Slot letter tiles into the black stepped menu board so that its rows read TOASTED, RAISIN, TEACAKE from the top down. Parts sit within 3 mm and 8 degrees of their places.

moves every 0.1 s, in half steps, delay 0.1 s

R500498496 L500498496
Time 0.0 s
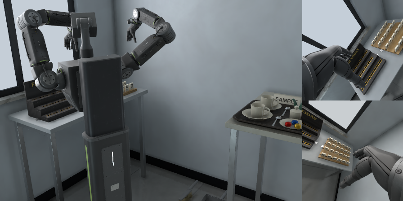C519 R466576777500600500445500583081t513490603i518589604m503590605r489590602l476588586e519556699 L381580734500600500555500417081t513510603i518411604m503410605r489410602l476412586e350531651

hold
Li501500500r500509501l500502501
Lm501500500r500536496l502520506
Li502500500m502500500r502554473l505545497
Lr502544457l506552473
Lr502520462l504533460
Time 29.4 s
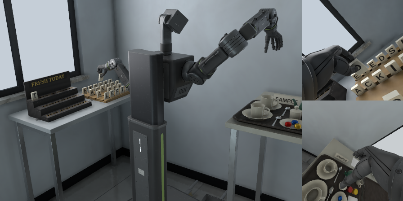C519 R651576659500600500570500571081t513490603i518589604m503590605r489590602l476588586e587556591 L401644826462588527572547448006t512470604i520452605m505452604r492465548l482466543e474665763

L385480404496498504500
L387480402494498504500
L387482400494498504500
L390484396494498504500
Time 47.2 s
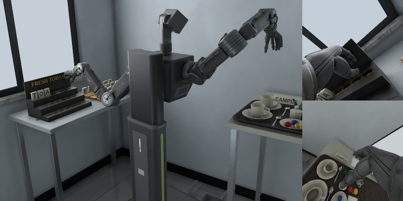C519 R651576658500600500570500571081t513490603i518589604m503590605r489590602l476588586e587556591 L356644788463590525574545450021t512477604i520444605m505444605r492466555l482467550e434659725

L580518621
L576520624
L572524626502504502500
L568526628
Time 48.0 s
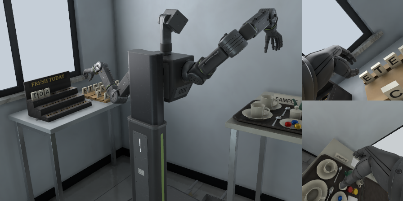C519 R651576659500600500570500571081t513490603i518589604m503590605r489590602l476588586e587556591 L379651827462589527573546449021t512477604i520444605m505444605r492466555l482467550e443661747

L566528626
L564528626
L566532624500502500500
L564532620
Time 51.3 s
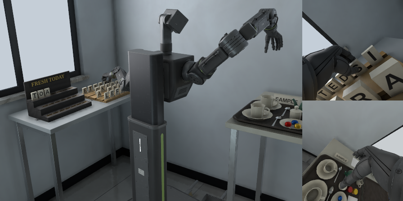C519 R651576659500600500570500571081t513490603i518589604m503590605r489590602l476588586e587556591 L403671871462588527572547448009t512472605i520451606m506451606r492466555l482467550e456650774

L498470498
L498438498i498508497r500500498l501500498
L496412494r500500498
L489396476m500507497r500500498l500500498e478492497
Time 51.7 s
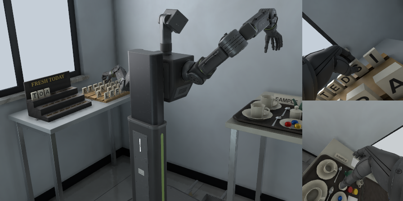C519 R651576659500600500570500571081t513490603i518589604m503590605r489590602l476588586e587556591 L403667871462588527572547448006t512470604i519452605m505452605r492466552l483467548e456649774

L478396453
L463418421r500500498l500500498
L448440396
L440460376
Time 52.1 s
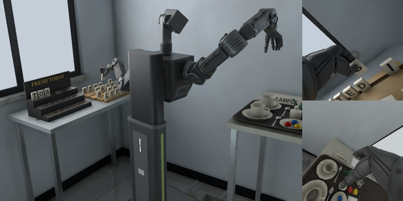C519 R651576659500600500570500571081t513490603i518589604m503590605r489590602l476588586e587556591 L401652865462588528572547448006t512471604i519452605m505452604r492466550l482467546e452649772

L436470368t501484494r500499498l500499499
L435476364
L433478364498498502500e473534423
L433478364496498502500
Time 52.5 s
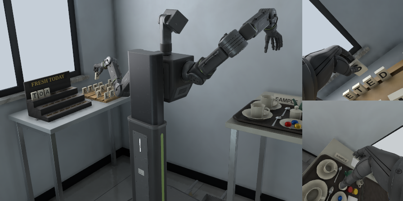C519 R651576659500600500570500571081t513490603i518589604m503590605r489590602l476588586e587556591 L392647849462588528571547448006t512471604i519452605m505452604r492466548l482466544e448656761

L433478364r499499499l500499499
L433478364494498504500
L435478364494496504500
L434480366492496506500
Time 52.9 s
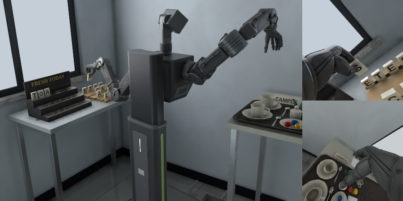C519 R651576659500600500570500571081t513490603i518589604m503590605r489590602l476588586e587556591 L382643828462588527571547448006t512471604i519452605m505452604r492465547l482465543e444660749

L432482366492496506500e472504431
L430486368492496504500e470500429
L426488370492498504500
L422492373492498504500
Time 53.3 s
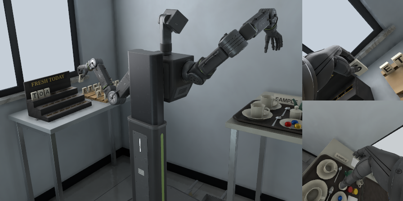C519 R651576659500600500570500571081t513490603i518589604m503590605r489590602l476588586e587556591 L370640804458588523571547447006t512471604i519452605m505452604r491465547l482465543e440662739

L418496375494498504500
L416500379494498504500
L416502379496498504500
L416506381t501484494m500506498r500499500
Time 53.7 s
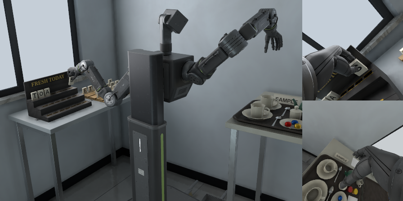C519 R651576658500600500570500571081t513490603i518589604m503590605r489590602l476588586e587556591 L357639784457588519570546446006t512471604i519452605m505452604r491465547l482465543e436660728

L416510383
L424514394498498502500
L435516410
L452516434
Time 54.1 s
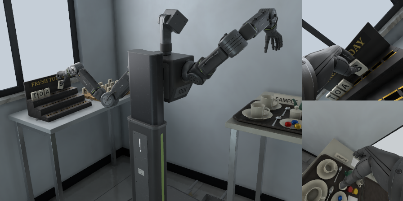C519 R651576658500600500570500571081t513490603i518589604m503590605r489590602l476588586e587556591 L345641768456588519570546445006t512470604i519452605m505452605r491464547l482465543e432657719

L466512455
L481506475
hold
hold
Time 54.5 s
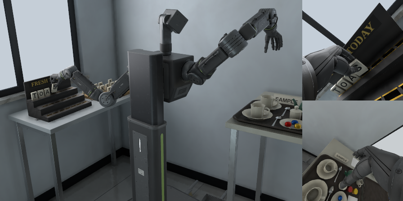C519 R651576658500600500570500571081t513490603i518589604m503590605r489590602l476588586e587556591 L337643757455588518570547446006t512470604i519452605m505452605r491464547l482465543e430655714

hold
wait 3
L502500504
L502502504
hold
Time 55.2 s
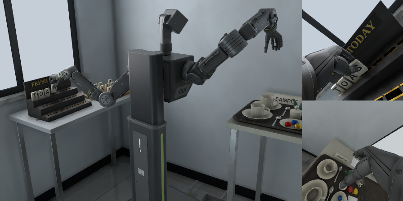C519 R651576658500600500570500571081t513490603i518589604m503590605r489590602l476588586e587556591 L337643756455588518570547446006t512470604i519452605m505452605r491464547l482465543e430655714

hold
hold
L492500508
L484502515500498500500
L488504514
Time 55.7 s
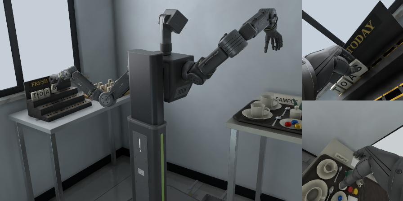C519 R651576658500600500570500571081t513490603i518589604m503590605r489590602l476588586e587556591 L336643757455588518570547446006t512470604i519452605m505452605r491464547l482465543e430655714

L496506510
L506508504
L510510502
L510510502
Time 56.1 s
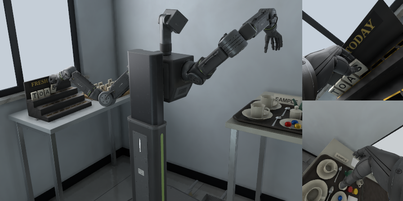C519 R651576658500600500570500571081t513490603i518589604m503590605r489590602l476588586e587556591 L335644758455588517570547446006t512470604i519452605m505452605r491464547l482465543e429655715

L508512502502500500500
L500512500504502496500
L490514500508502490500
L484514499512504486500
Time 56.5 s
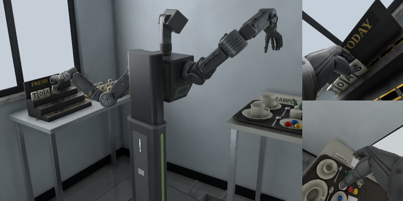C519 R651576658500600500570500571081t513490603i518589604m503590605r489590602l476588586e587556591 L336646759456588518570547447006t512470604i519452605m505452605r491464547l482465543e431656715

L480514499513504484500
L486512500
hold
hold
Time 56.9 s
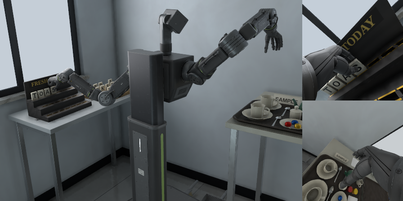C519 R651576658500600500570500571081t513490603i518589604m503590605r489590602l476588586e587556591 L334649758463590524573544448006t511470604i519452605m505452605r491464547l482465543e428654715

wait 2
Lt501489496i500506498m500506497
L500500502t500496499i500502499m500502499
Lt500501500i500499500m500499500
Lt500501500i499499500m500499500
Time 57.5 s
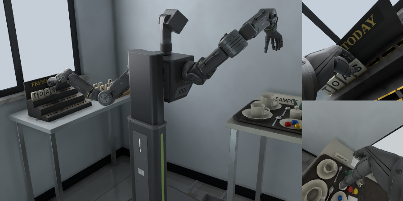C519 R651576658500600500570500571081t513490603i518589604m503590605r489590602l476588586e587556591 L334649758464590525573544448007t512471604i520451605m506451606r491464547l482465543e428654715

L500500502t500502500i499498500m500498500
L500496502t500502500i500498500m500498500
L504488506t500506500i500494500m500494500r500501501l500501501
L510476514t501505500r500500503l500501503
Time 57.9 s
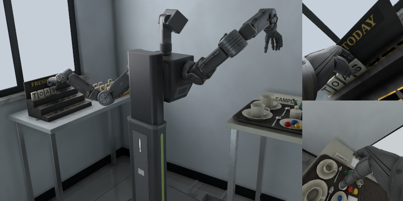C519 R651576658500600500570500571081t513490603i518589604m503590605r489590602l476588586e587556591 L333649759464590525573544448011t511473604i519449605m506449606r491464547l482465543e428654716

L523464531t501503500r500502505
L538456551i501499500r500501503l501501505e496494502
L557466574r500502503e504504510
L571482594r500501503
